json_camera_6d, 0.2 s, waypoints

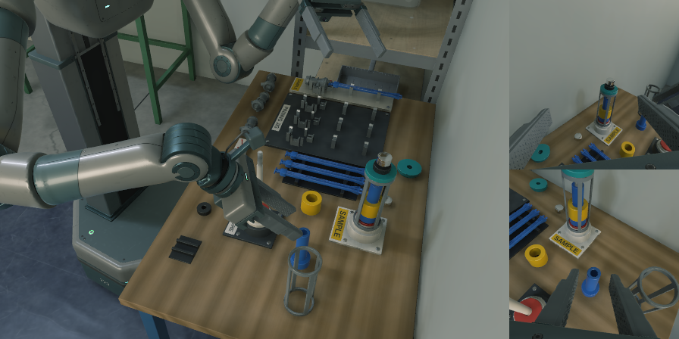R 66 95 824, 64 47 61, 15 70 -70, 46. L 208 -249 936, 31 87 -38, -89 12 -45, 128. Camera 787, 1 -71 -71
{"right": {"position": [0.066, 0.095, 0.824], "rotation": [0.750, -0.542, -0.378, 0.153, 0.699, -0.699], "gripper": 0.046}, "left": {"position": [0.208, -0.249, 0.936], "rotation": [0.345, -0.474, -0.810, -0.887, 0.119, -0.446], "gripper": 0.128}}

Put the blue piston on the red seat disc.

{"right": {"position": [0.067, 0.099, 0.828], "rotation": [0.750, -0.542, -0.379, 0.150, 0.698, -0.701], "gripper": 0.046}, "left": {"position": [0.208, -0.249, 0.936], "rotation": [0.344, -0.475, -0.810, -0.887, 0.118, -0.446], "gripper": 0.128}}
